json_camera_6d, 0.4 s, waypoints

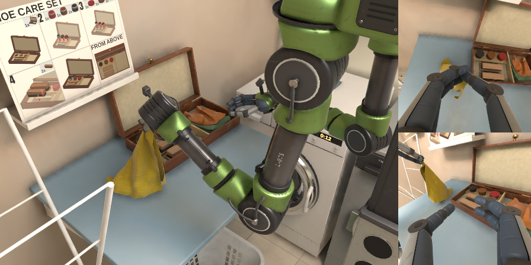R 117 -82 1352, -96 23 15, 1 -53 85, 36, tips 0 -27 145, 12 26 146, -12 26 147. L -153 -29 1164, -46 27 85, 69 -49 53, 0, tips 0 0 144, 12 0 145, -12 -9 147. Base. Camera 1815, -1 -81 -59
{"right": {"position": [0.117, -0.082, 1.352], "rotation": [-0.276, -0.819, -0.503, 0.010, -0.526, 0.850], "gripper": 0.036, "thumb": [0.000, -0.027, 0.145], "index": [0.012, 0.026, 0.146], "middle": [-0.012, 0.026, 0.147]}, "left": {"position": [-0.153, -0.029, 1.164], "rotation": [-0.554, -0.831, -0.038, 0.694, -0.487, 0.530], "gripper": 0.000, "thumb": [0.000, 0.000, 0.144], "index": [0.012, 0.000, 0.145], "middle": [-0.012, -0.009, 0.147]}, "base": [0.000, 0.000, 0.000]}

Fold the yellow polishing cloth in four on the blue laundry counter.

{"right": {"position": [0.126, -0.055, 1.313], "rotation": [-0.093, -0.817, -0.569, -0.136, -0.556, 0.820], "gripper": 0.036, "thumb": [0.000, -0.028, 0.145], "index": [0.012, 0.027, 0.146], "middle": [-0.012, 0.027, 0.147]}, "left": {"position": [-0.117, -0.077, 1.134], "rotation": [-0.252, -0.965, -0.068, 0.827, -0.251, 0.504], "gripper": 0.000, "thumb": [0.000, -0.025, 0.126], "index": [0.012, 0.019, 0.133], "middle": [-0.012, 0.016, 0.134]}, "base": [0.000, 0.000, 0.000]}
